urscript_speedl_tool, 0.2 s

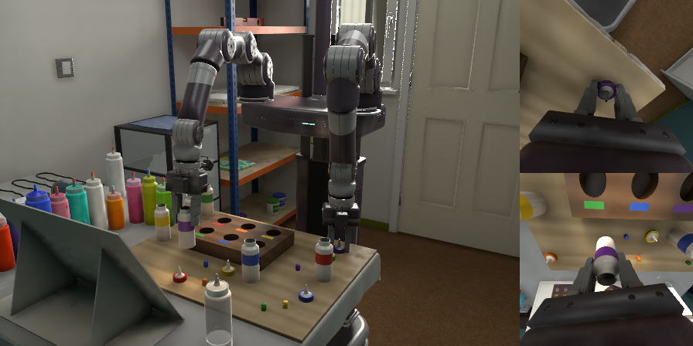R -192 466 1099, -5 99 -13, 94 1 -33, 40. L 214 574 1155, 0 100 1, 100 0 -9, 32. Base. Camera 597, 0 30 95, 100 1 0

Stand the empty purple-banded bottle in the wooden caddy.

speedl(in_tool([0.104, 0.248, -0.063, -0.07, -0.01, -0.48]), a=5) # right
rq_move(176) # right
speedl(in_tool([0.000, 0.000, 0.000, 0.00, 0.00, 0.00]), a=5) # left
rq_move(196) # left
set_base([0.000, 0.000, 0.00])
